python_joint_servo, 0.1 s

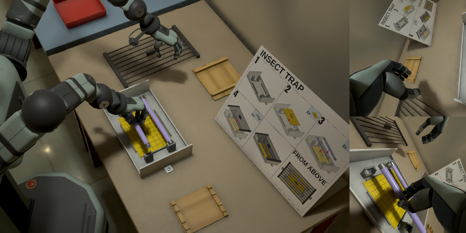R joints 136 -6 57 110 39 5 -12, 434 90 89, 5 -10 -99, 80 60 -2, 12, tips 13 24 105, 18 49 106, 3 47 105, -11 44 103. L joints 150 48 31 107 44 -5 -41, 533 304 151, -1 0 -100, -100 7 1, 41, tips 12 -13 105, 18 -66 105, 3 -66 105, -11 -66 102. Torso joints 631. Base. Camera 565 -700 1204, 0 58 -81, 100 1 0
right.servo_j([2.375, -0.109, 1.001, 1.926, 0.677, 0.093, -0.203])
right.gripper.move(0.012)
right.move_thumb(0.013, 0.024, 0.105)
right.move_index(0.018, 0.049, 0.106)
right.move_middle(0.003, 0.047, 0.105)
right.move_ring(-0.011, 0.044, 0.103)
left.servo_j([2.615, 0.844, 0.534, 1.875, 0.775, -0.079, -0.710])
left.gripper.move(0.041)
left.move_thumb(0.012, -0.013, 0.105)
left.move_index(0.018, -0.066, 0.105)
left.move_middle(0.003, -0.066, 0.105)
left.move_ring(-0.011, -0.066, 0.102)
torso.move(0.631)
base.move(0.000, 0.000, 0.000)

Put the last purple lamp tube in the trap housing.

right.servo_j([2.357, -0.118, 0.989, 1.929, 0.671, 0.119, -0.198])
right.gripper.move(0.000)
right.move_thumb(0.011, 0.034, 0.102)
right.move_index(0.017, 0.042, 0.104)
right.move_middle(0.004, 0.047, 0.105)
right.move_ring(-0.011, 0.040, 0.101)
left.servo_j([2.616, 0.844, 0.534, 1.877, 0.775, -0.078, -0.709])
left.move_thumb(0.013, -0.012, 0.105)
